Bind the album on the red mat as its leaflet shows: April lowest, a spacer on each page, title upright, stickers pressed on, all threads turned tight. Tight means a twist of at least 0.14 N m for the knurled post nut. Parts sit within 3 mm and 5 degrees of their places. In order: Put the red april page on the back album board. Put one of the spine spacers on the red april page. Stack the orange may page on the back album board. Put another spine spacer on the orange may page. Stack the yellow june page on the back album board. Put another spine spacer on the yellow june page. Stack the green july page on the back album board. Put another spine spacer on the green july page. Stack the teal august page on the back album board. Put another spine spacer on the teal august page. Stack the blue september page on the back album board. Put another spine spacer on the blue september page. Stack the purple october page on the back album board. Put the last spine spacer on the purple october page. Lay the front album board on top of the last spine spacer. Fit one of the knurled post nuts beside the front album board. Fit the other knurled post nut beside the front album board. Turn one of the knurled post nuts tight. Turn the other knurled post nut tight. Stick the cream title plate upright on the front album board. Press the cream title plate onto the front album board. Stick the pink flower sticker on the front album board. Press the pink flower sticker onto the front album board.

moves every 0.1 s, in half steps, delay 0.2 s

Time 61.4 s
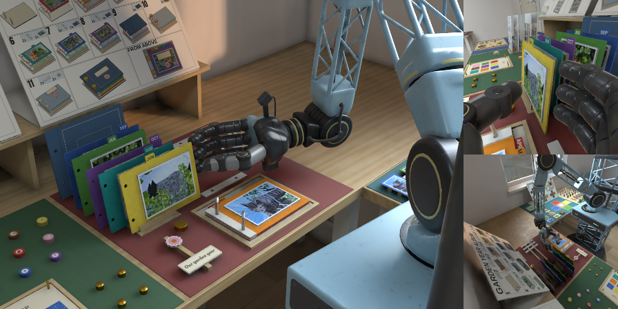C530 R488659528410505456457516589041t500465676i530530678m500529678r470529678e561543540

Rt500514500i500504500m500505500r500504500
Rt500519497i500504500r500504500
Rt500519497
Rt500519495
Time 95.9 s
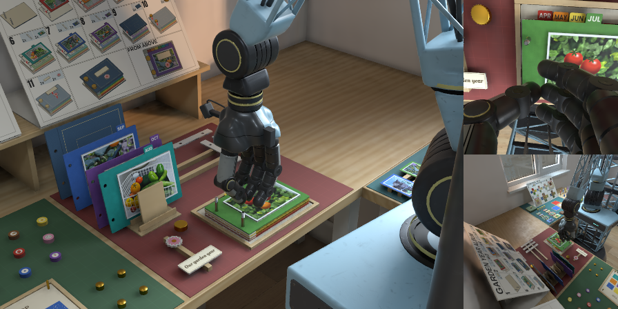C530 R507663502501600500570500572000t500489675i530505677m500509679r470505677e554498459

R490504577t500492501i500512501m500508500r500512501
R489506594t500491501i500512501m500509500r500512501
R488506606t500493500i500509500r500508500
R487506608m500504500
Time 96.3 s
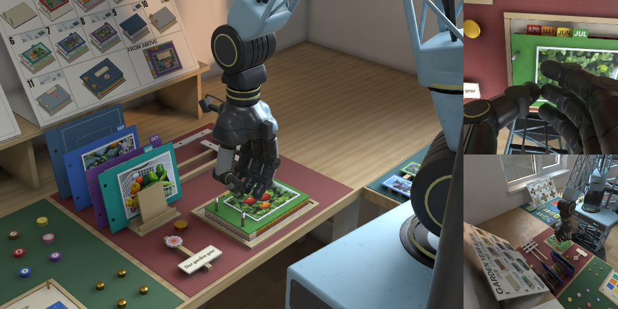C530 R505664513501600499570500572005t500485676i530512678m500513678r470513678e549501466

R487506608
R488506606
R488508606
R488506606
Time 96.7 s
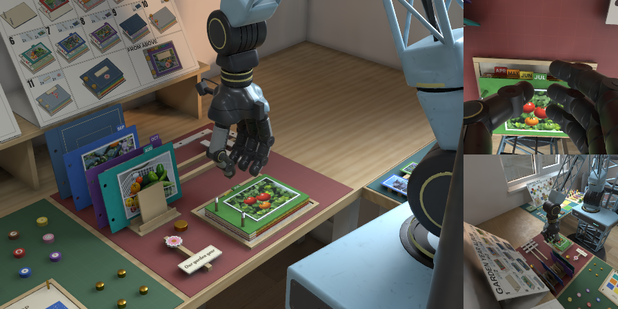C530 R503665535501600499570500572015t500480676i530518678m500518678r470518678e541506478

R487506608
R487508604
R489516585
R492520562
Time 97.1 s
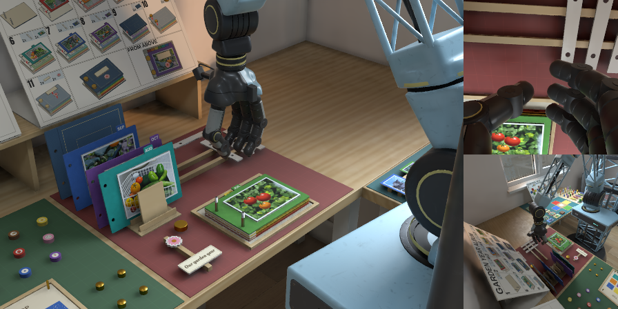C530 R500666557501600499570500572016t500480676i530519678m500518678r470518678e535513490

R496516533
hold
hold
hold
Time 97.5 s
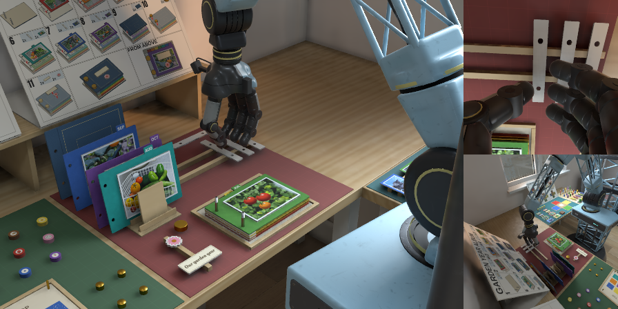C530 R498670568501600499570501571016t500480676i530519678m500518678r470518678e533517496

hold
R498516499
R499530497500498500500
R498534499
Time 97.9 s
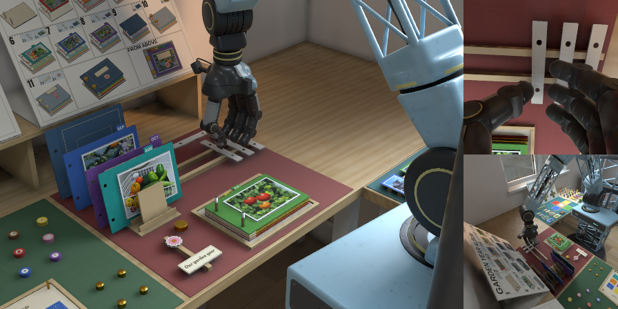C530 R498670567500600499570500571016t500480676i530519678m500518678r470518678e532517496

R500522500
R500510500
hold
hold
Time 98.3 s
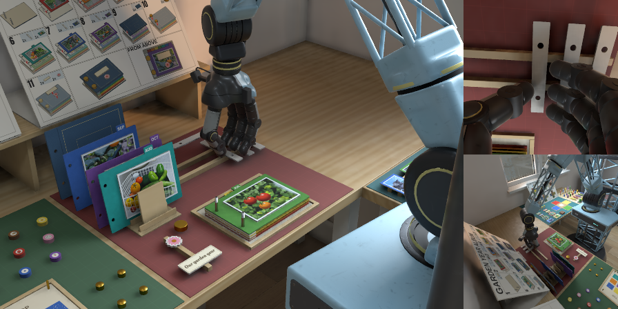C530 R498675567500600499569500572016t500480676i530519678m500518678r470518678e531519499

Rt500503500i500497500m500496500r500497500
Rt500505500i500495500m500495500r500495500
Rm500494500
Rt500505500i500495500m500494500r500495500
Rt500505500i500495500m500494500r500495500
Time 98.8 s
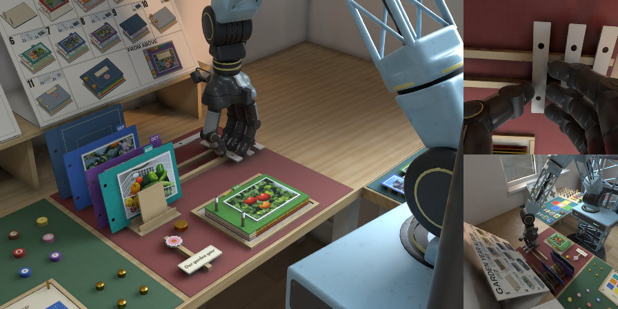C530 R498675567500600499569501572009t500482676i530515678m500514678r470515678e531519499

Rt500505500i500495500m500494500r500495500
Rt500505500i500495500r500495500
Rt500505500i500496500r500496500
Rt500505500
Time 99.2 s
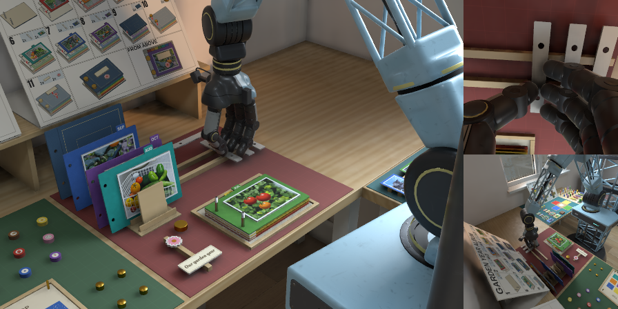C530 R498675567500600499569501572000t500486676i530509678m500509679r470509678e531519499

Rt500504498i500498499m500496498r500498499
Rt500507496i500496498m500494497r500496498
Rt500510496i500494498m500492497r500495498
Rt500510496r500495498
hold
R500500500
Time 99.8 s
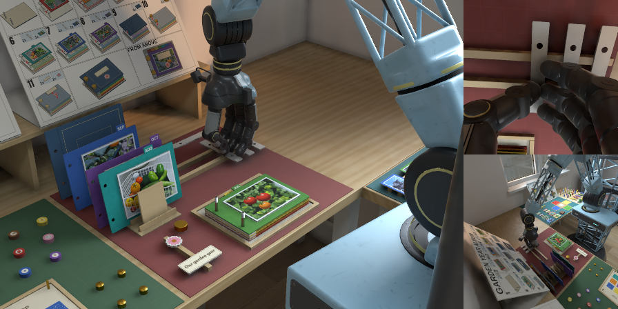C530 R498675567500600499569500572000t500488676i530507678m500508678r470507678e531519499

R500490500
R500480500
R500474500
R500480500
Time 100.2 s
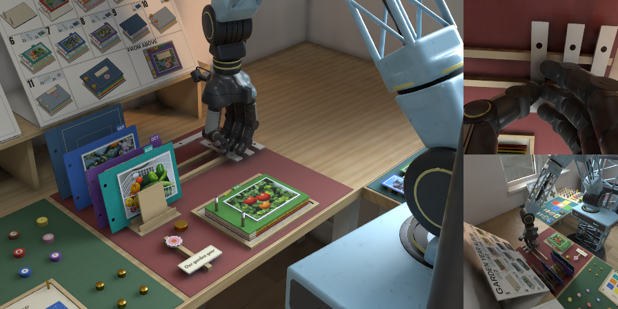C530 R498673567500600499569500572000t500488676i530507678m500507678r470507678e532518498

R500490500
hold
hold
hold
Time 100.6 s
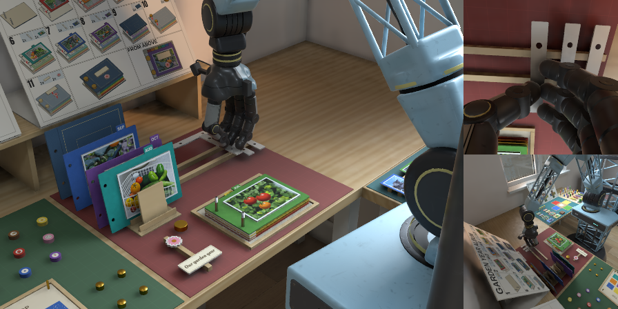C530 R498670567500600499569500572000t500488676i530507678m500507678r470507678e532517496

R503498477
R508494453
R511488426
R514486410
R515484397
R517484394
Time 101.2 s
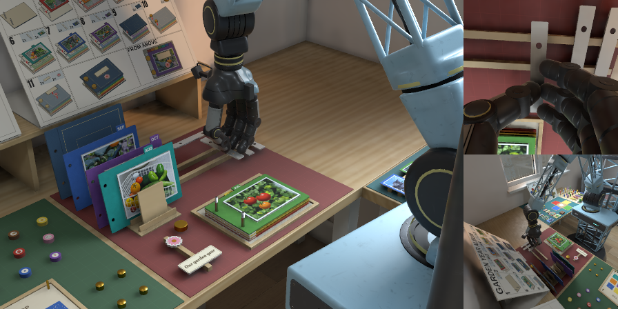C530 R500669557500600499569500572000t500488676i530506678m500507678r470507678e536512488

R516484395
R516484395
R514484395
R515484393498502499500
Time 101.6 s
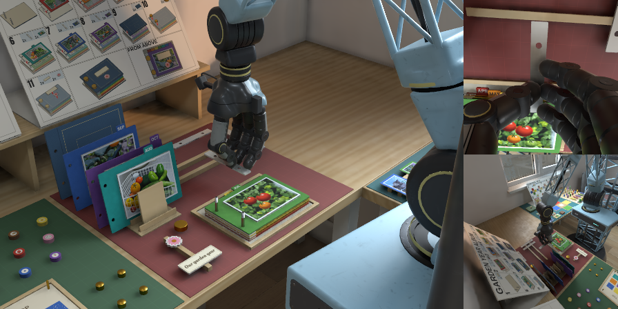C530 R503666536500600500569500572000t500488676i530506678m500507678r470506678e543505475

R514484395
R514486399
R508496412
R501504433
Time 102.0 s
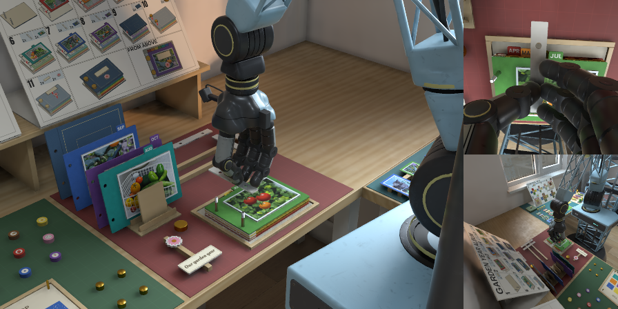C530 R506663514500600500570500571000t500488676i530506678m500507678r470506678e552499462

R499506462
hold
hold
hold
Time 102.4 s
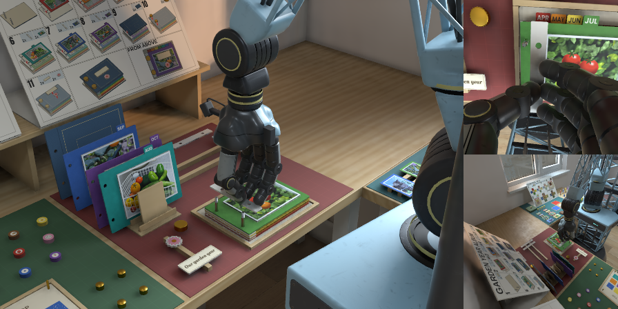C530 R507663503501600500570499572000t500489676i530506678m500507678r470506678e554498459

R498500499
R493500495
R483502484e498500504
R481506483
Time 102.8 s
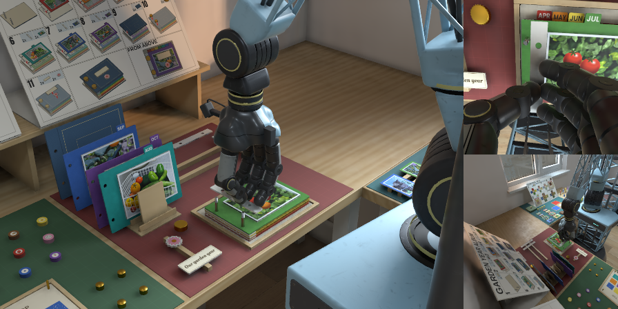C530 R507663502501600499570500572000t500489676i530506678m500508678r470506678e554498459

R489510491
R497514497
R500518500
R500526500
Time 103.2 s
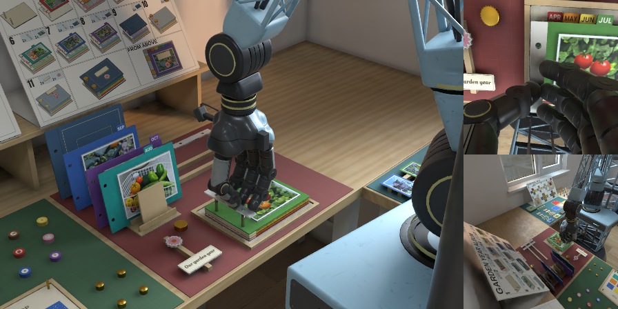C530 R504664500501600500570500572000t500489676i530506678m500508678r470506678e552499460

R500538500
R500534500
R500518500
R500504500
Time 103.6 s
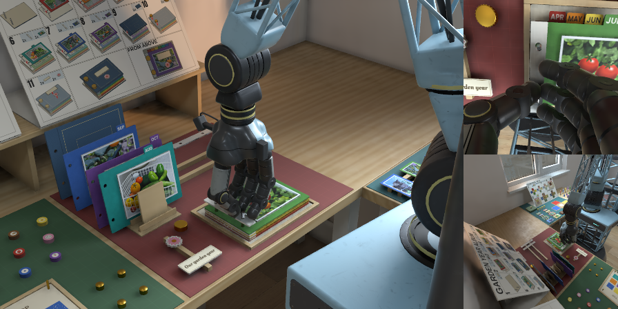C530 R504671500501600499570500572000t500489676i530506678m500508679r470506678e546501464

hold
hold
R500496500t500508497i500497499m500494498r500497499
Rt500491503i500515504m500512503r500514504
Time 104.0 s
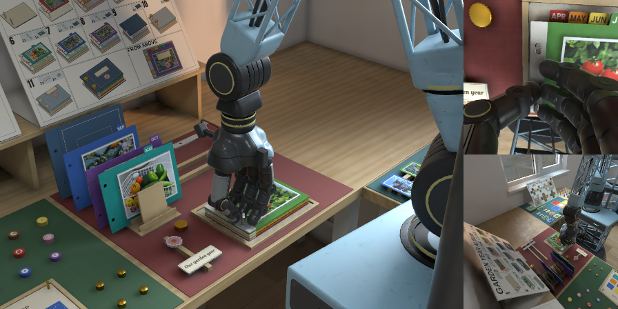C530 R504672500501600499570500572000t500489676i530506678m500508679r470506678e545501464

R500494500t500456506i500546506m500546505r500541506
R500492500t500434502i500567501m500565500r500563503
R500472500t500447500m500557497r500560497
R501458503500498500500t500460494i500542495m500544494r500547493
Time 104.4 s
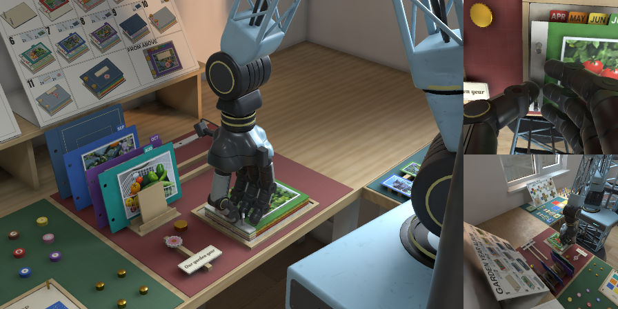C530 R504671500501600499570500572033t500470681i530525682m500525682r470525682e547501463

R479440493498484505500t500478495i500520495m500519496r500521495
R457440483495468511500i500509498m500507498r500507498
R440450478492454514500i500503499m500500499
R429460473491446516500m500499500r500499500
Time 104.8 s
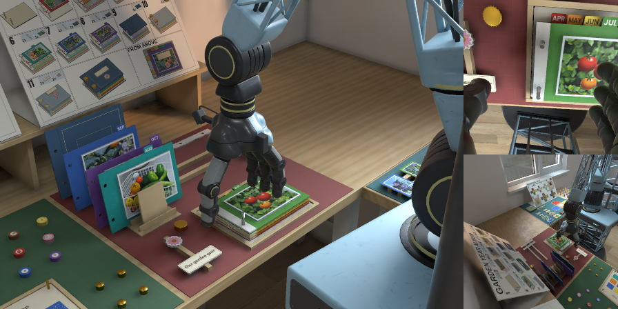C530 R503663499499600499567501574133t500423678i530577679m500579679r470579678e554498459

R424466473490442517500t500499499
R423468472489442519500t500500499
R424468473488444521500
R423468472489444519500
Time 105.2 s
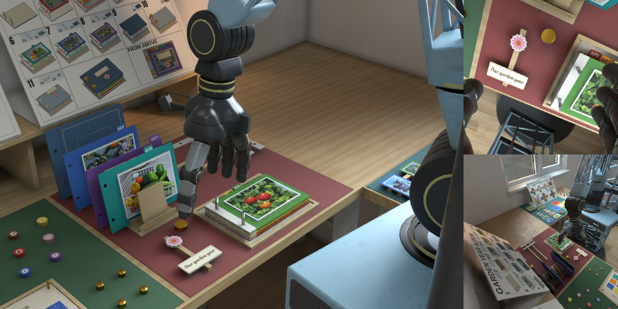C530 R487653493489599491531512594139t500418676i530580678m500580678r470580678e557497459

R424468473489442519500
R423470472489442519500
R422470474488444521500
R422468474489444519500
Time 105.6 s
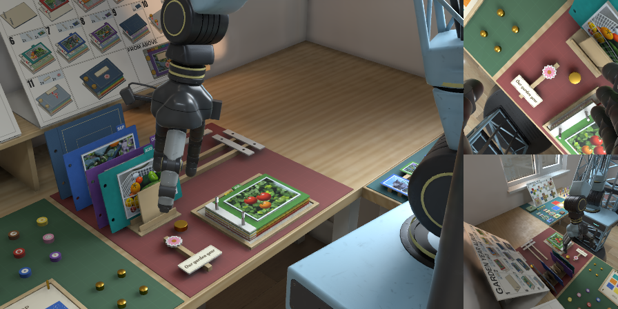C530 R473647488484597480494519598139t500418676i530580678m500580678r470579678e555498461

R422468474489444519500
R424472473489444519500
R437492474490452517500
R452516479492462514500
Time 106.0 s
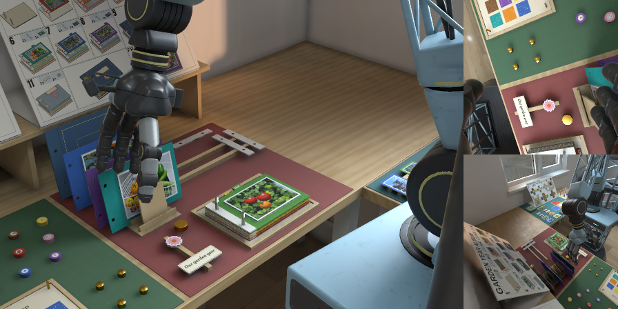C530 R455640481482592465449522583139t500418676i530580678m500580678r470579678e546502469

R481530489494478508500
R504532502
R520520513
R522508519
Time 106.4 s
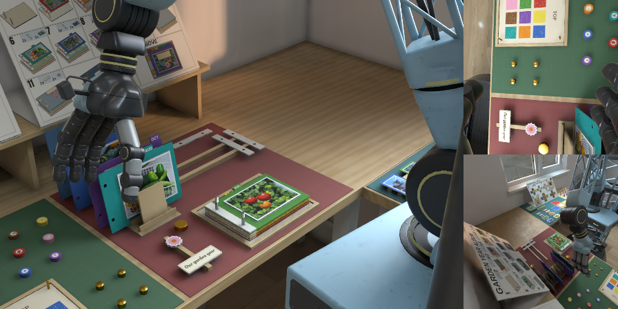C530 R448643478485589456430521568139t500418676i530580678m500580678r470579678e539506475

R521500522
R522500521
R513502515
hold
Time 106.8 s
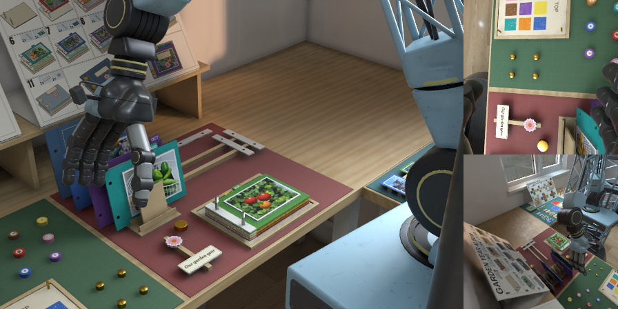C530 R452644481484588456430521568139t500418676i530580678m500580678r470579678e541506476

hold
hold
hold
R493470501t500504500i500497500m500497500r500497500
R490442507t500507500i500494500m500493500r500493500
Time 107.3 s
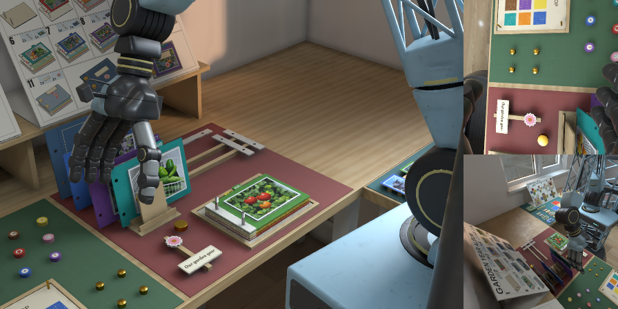C530 R453645483484588456430521568139t500418676i530580678m500580678r470579678e541506476

R513432530499500502500t500510500i500491500m500490500r500490500
R539450559498502505500t500510500i500490500m500489500r500489500
R559470583490508513500t500508500i500489500m500489500r500489500
R567486591483514523500t500506500i500489500m500489500r500489500e540496524
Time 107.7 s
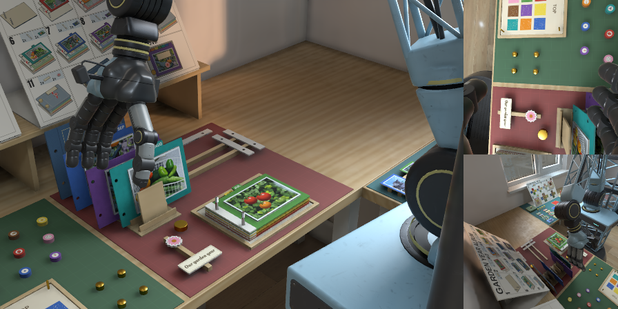C530 R454635486483588456430520568123t500426676i530573678m500572678r470571678e547503474

R567498595477518531500t500506500i500489500m500489500r500489500e526500529
R565502595476520535500t500507500i500489500m500489500r500489500e513508539
R563504594475522537500t500508500i500489500m500488500r500488500e512514556
R563506594474524539500t500509500i500488500m500488500r500488500
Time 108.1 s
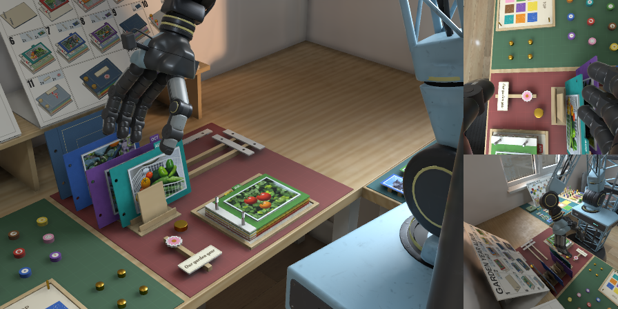C530 R466631504464578449434517573103t500433676i530559678m500558678r470558678e553503479

R566512593473524541500t500510500i500488500m500488500r500488500
R562518591471524542500t500510500i500488500m500488500r500488500
R550536575471524540500t500510500i500488500m500488500r500488500
R536554553475522537500t500510500i500488500m500488500r500488500
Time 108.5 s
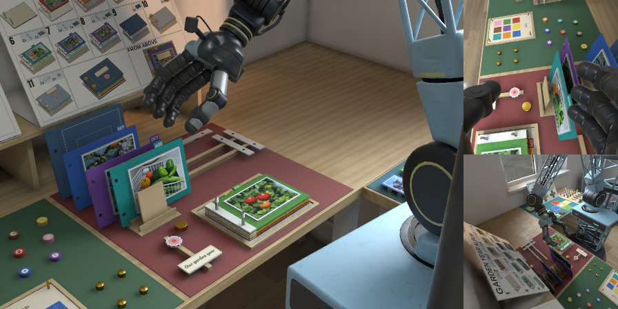C530 R477632521440558445441514579082t500441676i530547678m500546678r470546678e556506491

R523566532476520533500t500510500i500495500m500495500r500495500
R511574516480518530500t500511500i500495500m500495500r500495500
R500582504482516527500t500512500i500496500
R494584495485514524500t500512500
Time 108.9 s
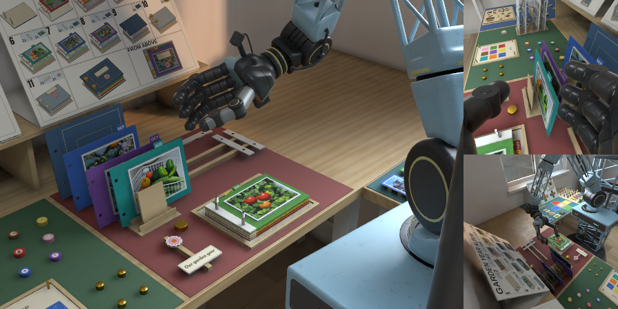C530 R484642533419527449451515586057t500453676i530535678m500533678r470533678e559523520

R496578494487512520500t500504499i500496499m500496499r500497499e493596591
R496560494488510517500t500501500i500499500m500499500r500499500
R497534497t500502500r500501500
Rt500503500i500499500m500499500r500499500
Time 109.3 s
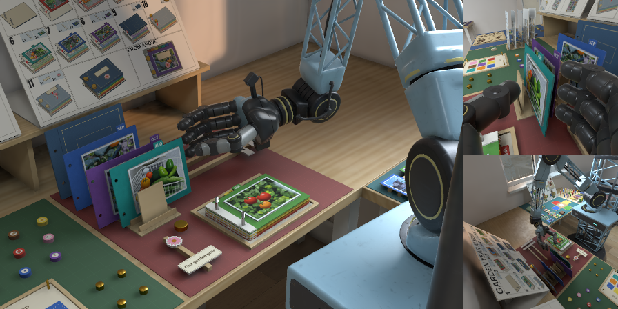C530 R484655533412510454456516588044t500464676i530531678m500531678r470530678e558538536

Rt500511498i500494499m500495499r500495499
Rt500501500i500501500m500501500r500501500
Rt500505500i500506500m500506500r500506500
Rt500515500
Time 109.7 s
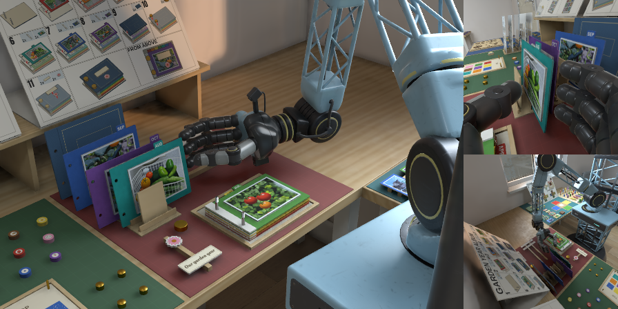C530 R483660533410505456457517589039t500466675i530529678m500529678r470529678e558544540

Rt500518497
Rt500519496
Rt500519495
Rt500516496
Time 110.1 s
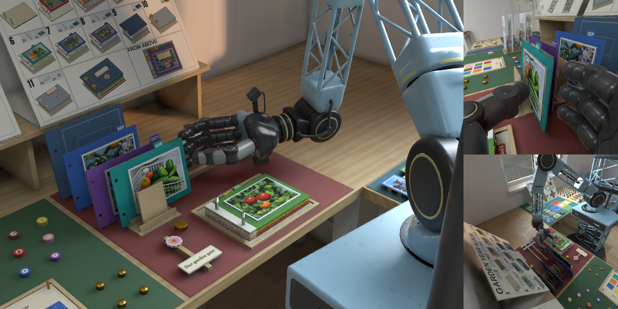C530 R483660533410505456457517589030t500481674i530535678m500534678r470534678e558543540

hold
Rt500506498
hold
hold
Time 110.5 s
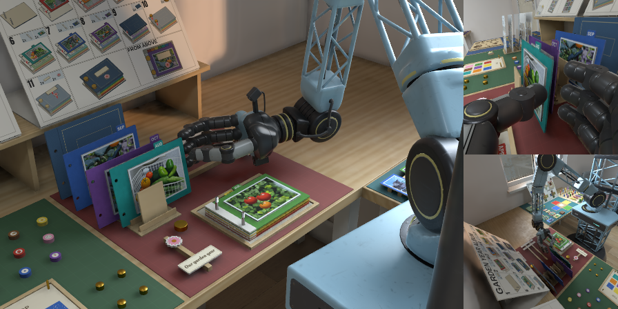C530 R483660533410506456457517589014t500498670i530535678m500535678r470535678e558543540

R487500485498500499500
R475500473
R467500470498500499500
R472500479498500499500
R483500488
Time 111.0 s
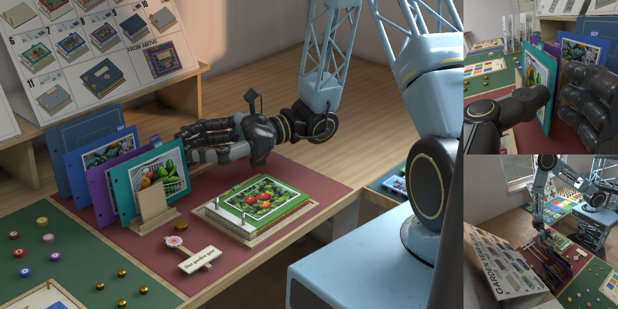C530 R480660529410505456457518589012t500499669i530535678m500535678r470535678e556543540

hold
hold
hold
hold
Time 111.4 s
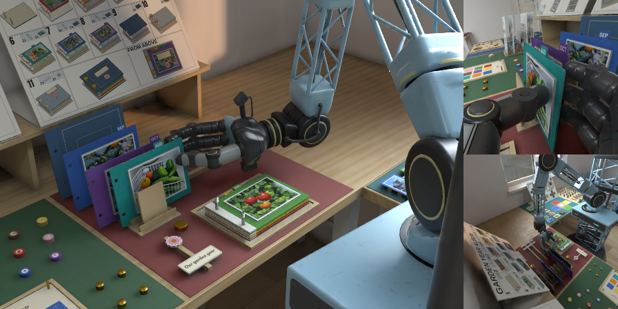C530 R477660527410505456457519589012t500499669i530535678m500535678r470535678e555543539

Rt500508495i500494502m500494502r500494502
Ri500486497m500486497r500486497
Rt500507495i500486496m500486496r500486496
Rt500505496i500486496m500486496r500486496
Rt500506496i500486495m500486495r500486495
Rt500508497
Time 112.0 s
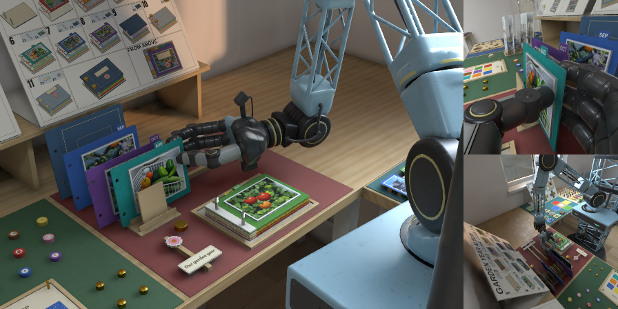C530 R477660527410505456457519589000t500504666i530526677m500526677r470526677e555543539

Rt500510497i500488495m500487495r500487495
R501500498t500513496
Rt500513496
Ri500487495
hold
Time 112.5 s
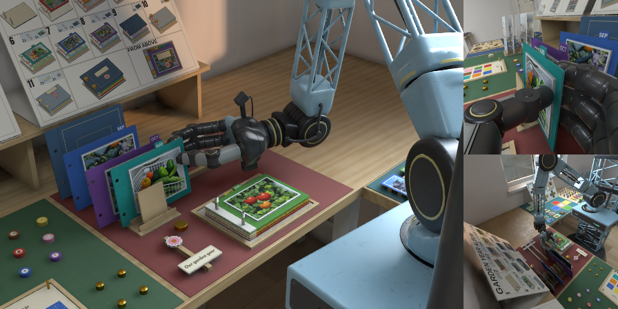C530 R477660527410505456458519589000t500504667i530524676m500524677r470525677e555543539

hold
R507480510
R519462522
R546466544
R567486565e535496505
R578498581e525510513
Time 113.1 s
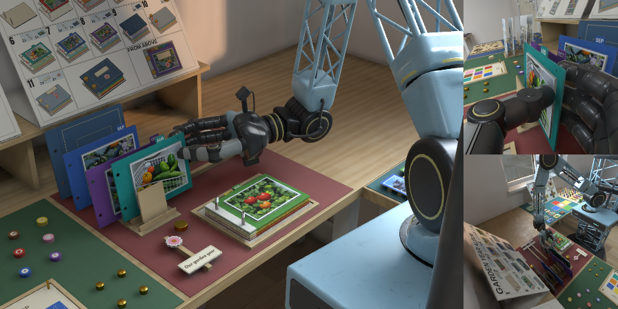C530 R480655530410506456458519589000t500505668i530525677m500525677r470526677e558539537

R579498579e515514515
R580498577498500499500e512516516
R581500573493500495500e507516514
R576498551482500481500e500502500
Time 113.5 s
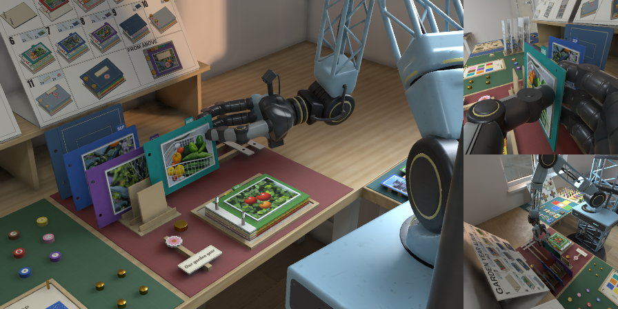C530 R495654545410506456458519589000t500505668i530525677m500525677r470526677e563541539

R569496526469500467500e498484486
R558494502461502459500e495472476
R548498491459502455500e488470473
R536500479459500455500e482472472
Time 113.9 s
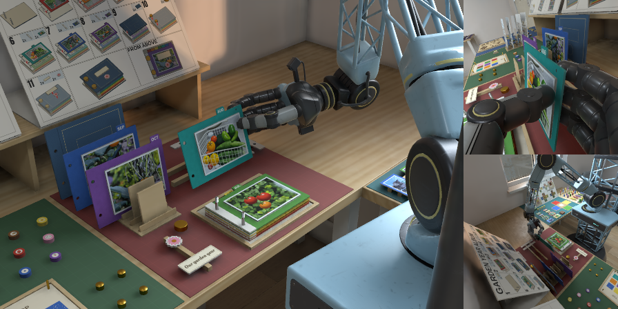C530 R510654554412514455463538585000t500505668i530525677m500525677r470526677e563539537

R531500474459500455500e478476471
R526502470459500455500e474478471
R522504466459500455500e470482474
R516506459459500455500e467484476
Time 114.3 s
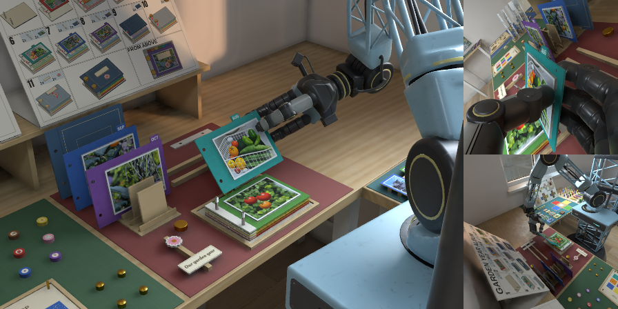C530 R518654550418527450481570569000t500505668i530525677m500525677r470526677e559533532

R511508455459500455500e464488477
R508508453459500455500e461492478
R504512451460500456500e458498481
R497522453470500465500
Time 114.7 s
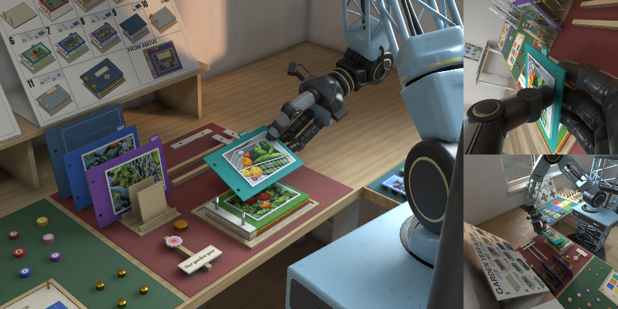C530 R522656542427535441507589546000t500505668i530525677m500525677r470526677e552531527

R488528458480498476500
R492522474490498489500
R496508489
hold
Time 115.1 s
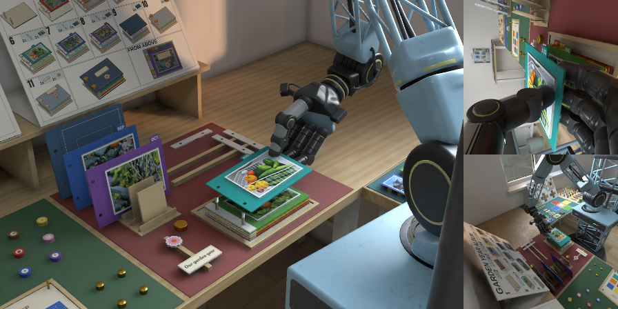C530 R521660533435539434527592528000t500505668i530525677m500525677r470526677e546533526

R500498500500500500500
hold
R499502502
R499508502
R499514502500502500500
